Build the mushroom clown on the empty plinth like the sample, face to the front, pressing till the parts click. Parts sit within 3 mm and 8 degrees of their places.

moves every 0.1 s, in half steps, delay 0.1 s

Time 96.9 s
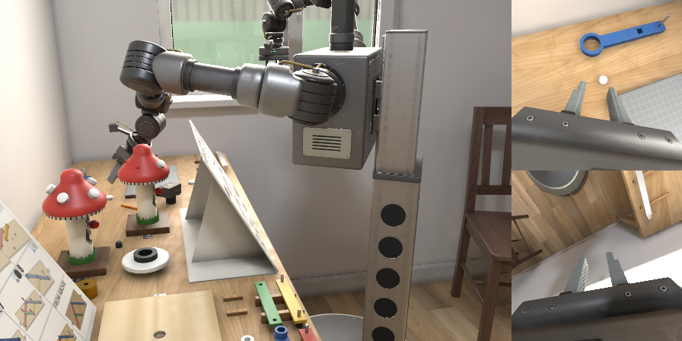C517 R515554702500600500400500505033e578473699 L391612586440579514528505596037e436524525

L498512510
hold
hold
hold
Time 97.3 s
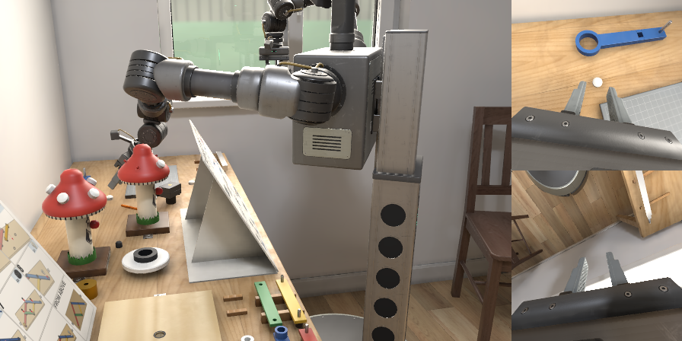C517 R515553701500600500400500505033e577473699 L390616589438577514523500597037e436528527

L492512504
L484526509
L475540511
L470544509
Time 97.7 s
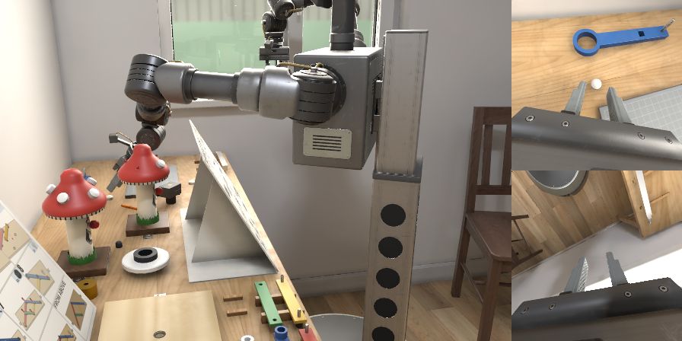C517 R515553701500600500400500505033e577473699 L388620591438577515523500597037e436531528

L474534507
L482520505502500502500
L492508502
hold
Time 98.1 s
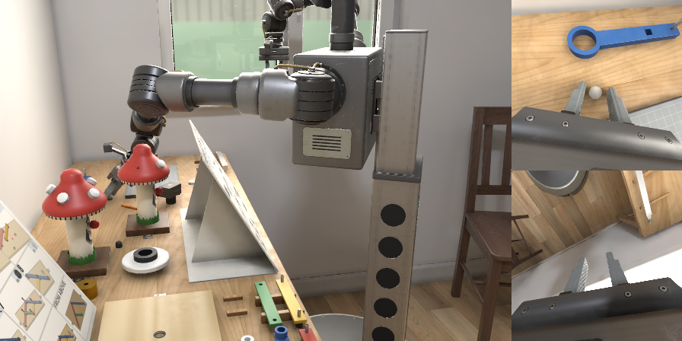C517 R515554702500600500400500505033e578473699 L382626592437577515523500597037e437537531

hold
L502500500500500500463
hold
L500500500
hold
